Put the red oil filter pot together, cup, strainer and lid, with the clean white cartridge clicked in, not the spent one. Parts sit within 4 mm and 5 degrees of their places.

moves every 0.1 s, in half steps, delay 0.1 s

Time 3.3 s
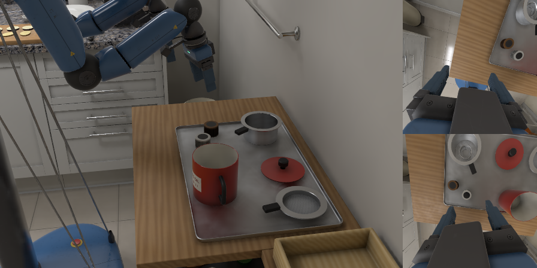C531 R502640561522597511545500411072e423614522 L476637620520598504519500402094e393613613

R489500517 L559422509503516480500
L557426509502514481500
L543442506502508488500
L527462504501504493500
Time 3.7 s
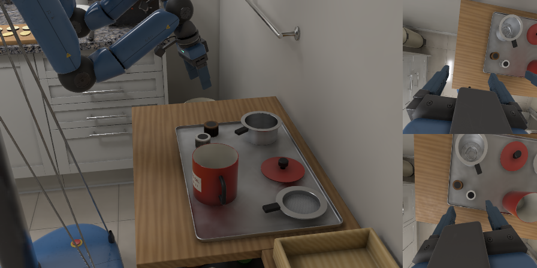C531 R501641563523597512546500411072e422615522 L488621622533594503509500400094e402609615

R498500499 L512480502
hold
hold
hold
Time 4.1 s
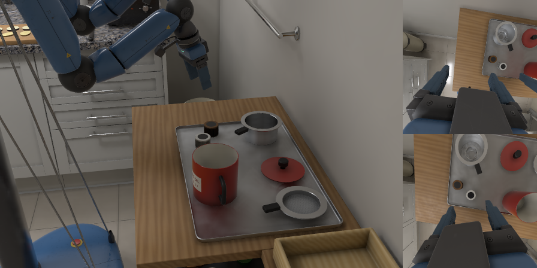C531 R500641563523597512546500411072e421615522 L490619622534594503509500400094e404608615

hold
R500506500e498506499 L500506500e500506500
R500516500e498518499 L500518500e500518500
R498528499e500530500 L500530500e500530500
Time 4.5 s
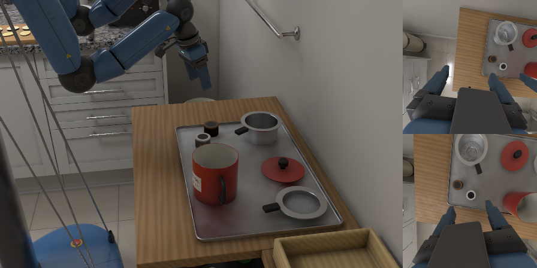C531 R500643563523597512546500411072e421616522 L490621622534594503509500400094e404610615

R500538500e498538499 L500538500e500538500
R500548500e497542498 L500546500e496542499
R500550500e497542498 L500550500e496544499
R500544500e498542499 L500544500e498542499
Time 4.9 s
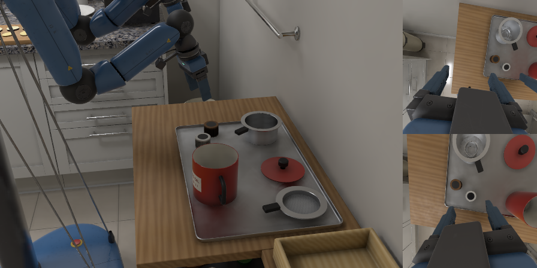C531 R500653563523597512546500411072e421625521 L490631622534594503509500400094e403619615

R500538500e500540500 L498538499e500540500
R500538500e498540499 L498538499e500540500
R500540500e498540499 L500540500e500540500
R500536500e500540500 L500538500e502538501
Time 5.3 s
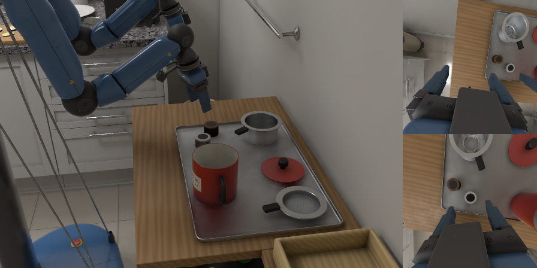C531 R500661563523597512546500411072e421632521 L490639622534594503509500400094e403626615

R500536500e500540500 L500536500e500540500
R500538500e500540500 L500538500e500540500
R500538500e498540499 L500538500e500540500
R500538500e498540499 L500538500e500540500
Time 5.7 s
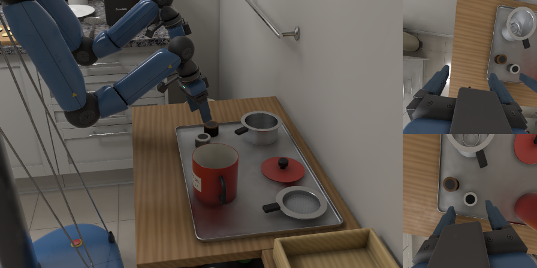C531 R500671563523597512546500411072e421643521 L490649622534594503509500400094e403637615

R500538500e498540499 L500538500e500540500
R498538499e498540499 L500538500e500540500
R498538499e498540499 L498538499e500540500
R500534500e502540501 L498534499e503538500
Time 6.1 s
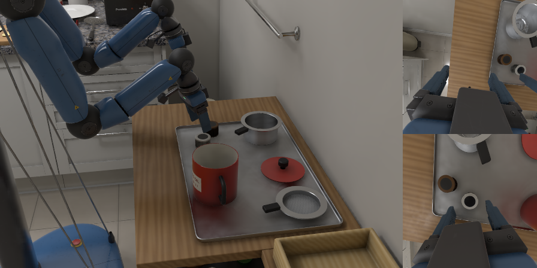C531 R500678562523597512546500411072e421650521 L490656622534594503509500400094e403644615

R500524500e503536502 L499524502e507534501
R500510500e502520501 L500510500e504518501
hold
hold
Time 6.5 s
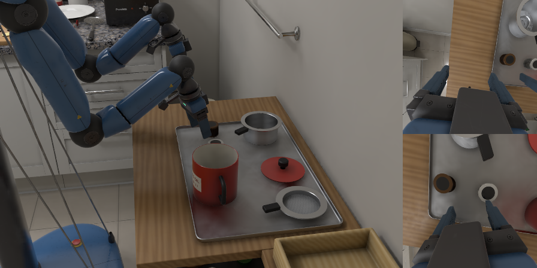C531 R501682563523597512546500411072e421657522 L490661622534594503509500400094e404650615

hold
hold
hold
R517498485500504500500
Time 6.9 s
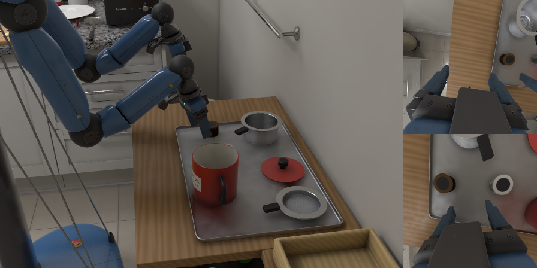C531 R500683562523597512546500411072e421657522 L490661622534594503509500400094e404650615

R537494466500510500500
R558490449500518500500 L500500500
R570488438500524500500
R562490445500520500500
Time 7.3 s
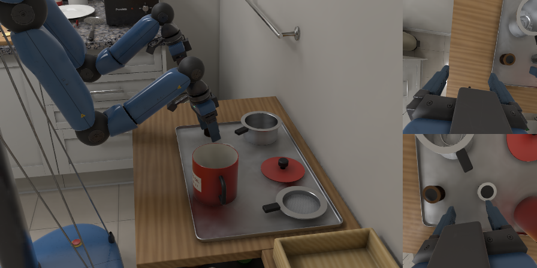C531 R512681552524597509534500406072e429654521 L490661622534594503509500400094e404650615

R544492461500512500500
R521496481
R504498495
hold
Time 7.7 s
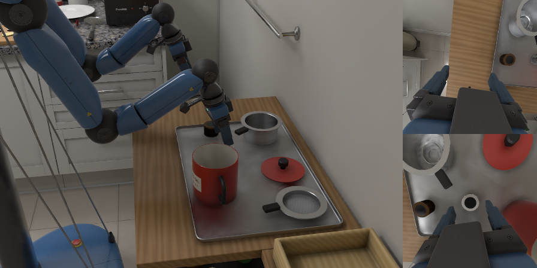C531 R518680547524597508529500404072e433653520 L490661622534594503509500400094e404650615

hold
R500500500
hold
R500504500 L500502500
R500512500e498514499 L500512500e500512500
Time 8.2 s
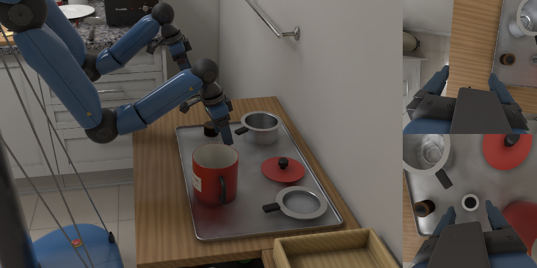C531 R518680547524597508530500404072e433653520 L490661622534594503509500400094e404650615

R500518500e500522500 L499518502e500520500
R500512500e500518500 L499514502e500516500
R500502500
hold
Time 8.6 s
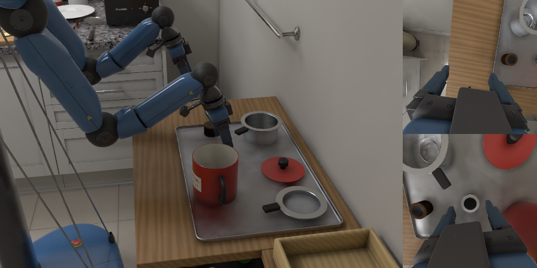C531 R518683547524597508530500404072e433656520 L490664622534594503509500400094e404653615

L498498499
hold
hold
R506514502
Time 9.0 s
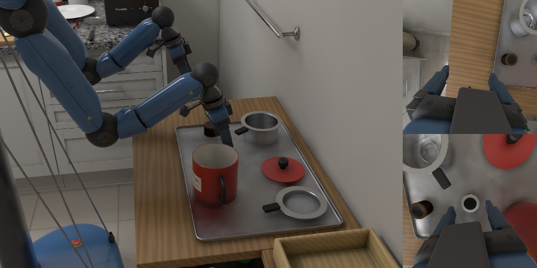C531 R518683547524597508530500404072e433656520 L490664622534594503509500400094e404653615

R510530503
R509538502
R503542500501500498460
R498532499501500498460
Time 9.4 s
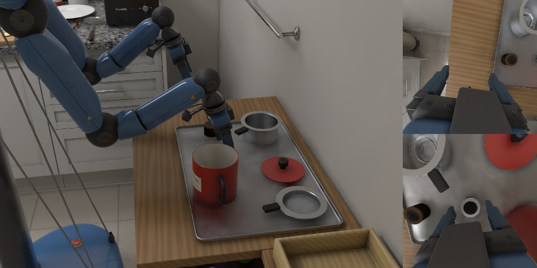C531 R520689547524597508530500404072e432656520 L490664622534594503509500400094e404653615

R497518500500500500460
hold
R500500500500500500460
R500500500500500500460
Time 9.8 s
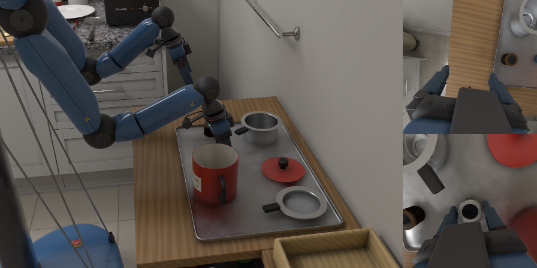C531 R520693547525597508530500404053e431657520 L490664622534594503509500400094e404653615

R500500500500500500490
R500500500500500500490
R500500500500500500490
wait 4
R500480500500502500500
R500458500500504500500
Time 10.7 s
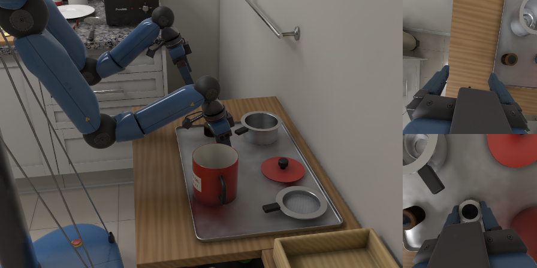C531 R520693547524597508529500404048e432657520 L490664622534594503509500400094e404653615

R502436507498508499500
R506422515500514500500
R515430535500518500500
R528450558500522500500 L500500500
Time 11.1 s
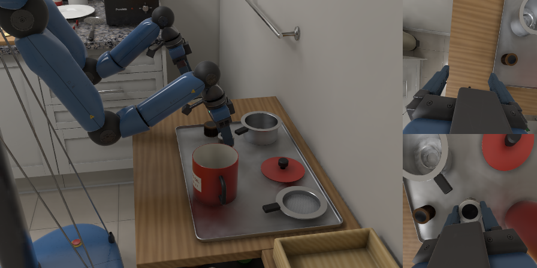C531 R520680549525596506523500403048e435655522 L490664622534594503509500400094e404653615

R546474567500524500500
R562490567500524500500
R570496563500524500500
R574496559501522498500
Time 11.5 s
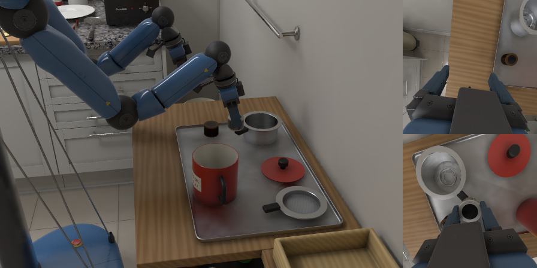C531 R532673564525597500503500400048e451643534 L490664622534594503509500400094e404653615

R573498556501520498500
R569502552501518498500
R551506538501512498500
R531510522
